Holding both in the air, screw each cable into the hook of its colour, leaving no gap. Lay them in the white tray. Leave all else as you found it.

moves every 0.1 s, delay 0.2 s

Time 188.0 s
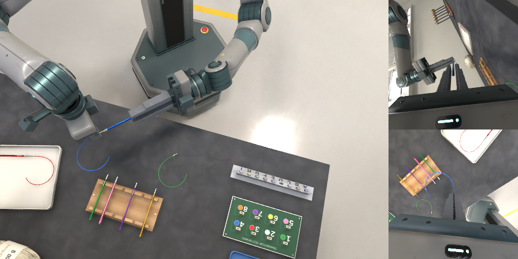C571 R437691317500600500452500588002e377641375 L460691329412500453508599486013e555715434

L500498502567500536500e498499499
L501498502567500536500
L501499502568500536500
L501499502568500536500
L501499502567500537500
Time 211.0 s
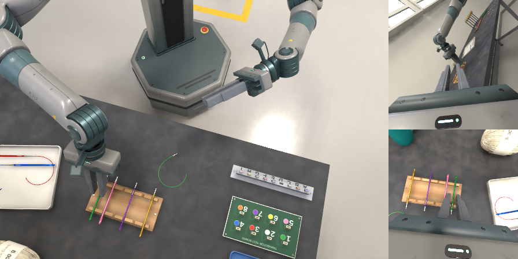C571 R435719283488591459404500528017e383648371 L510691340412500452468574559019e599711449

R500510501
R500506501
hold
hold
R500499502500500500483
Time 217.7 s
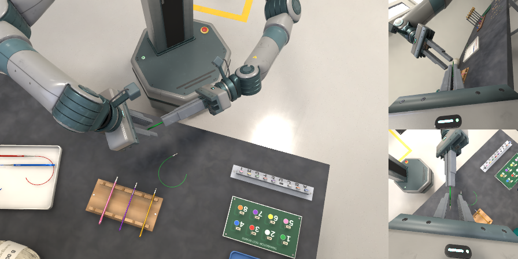C571 R474688319535592519530508405028e392641366 L481691326412500452468574559004e577706434

R512519496515566519500 L505499548
R510523496514568518500 L504498539
R509526496512570517500e517496494 L502498527
R508528497511570517500e518496494 L501498516
R508528497509571516500e520496493
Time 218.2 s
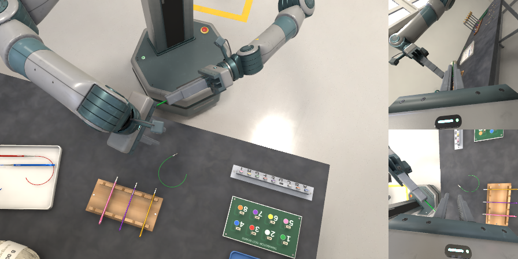C571 R479693316525596514449525418028e399638364 L483691343412500452468574559004e591709443

R508528497507572515500e519498494
R508527497505572514500e520498494
R507527497504572513500e521498494
R508527497502572512500
R507528498500568511500
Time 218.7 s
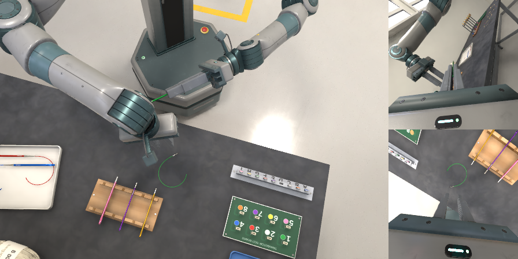C571 R482704314513599507401513500028e405636362 L483691346412500453468574559004e593710445

R507528498499562509500
R505527499498550507500
R504524499498536504500
R502519500498523502500e510504497
R501514501499512501500e507504498
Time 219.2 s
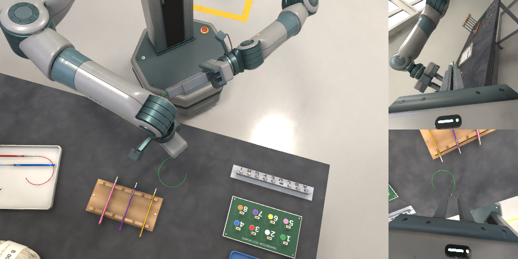C571 R485716312502600501437500577028e413637359 L484691346412500453468574559004e593709444

R501508501
hold
hold
hold
R500499502
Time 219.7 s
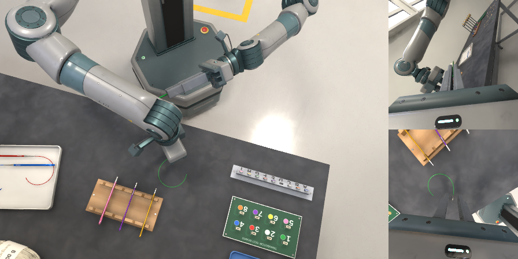C571 R485722312500600500454500589028e415638359 L483691346412500453468574559004e593709444

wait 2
R501501502500500500486
R501505502
R502510503
R502513503
R501513502
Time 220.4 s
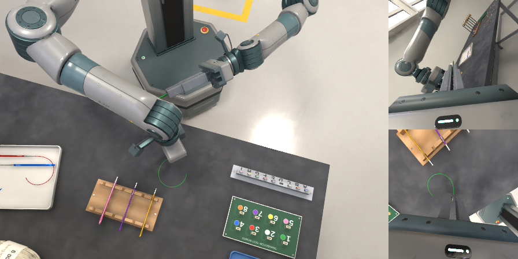C571 R485723312500600500454500589014e415639359 L483691346412500453468574559004e593709444

R501511502
R500508502
hold
hold
R500501501
